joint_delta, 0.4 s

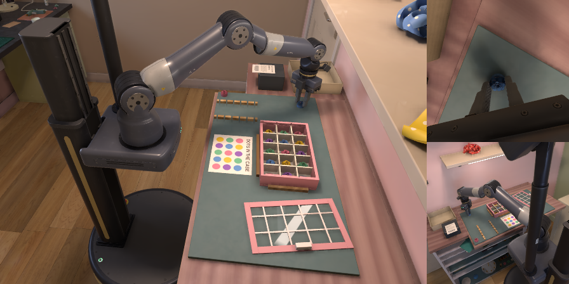R joints -26 69 35 0 75 -18, 642 290 34, 0 0 -100, 70 -71 0, 28. Torso joints 500. Base. Camera 391 -794 734, -8 75 -66, 99 10 0

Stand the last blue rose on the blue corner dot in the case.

R500489497500514500498 B500500500
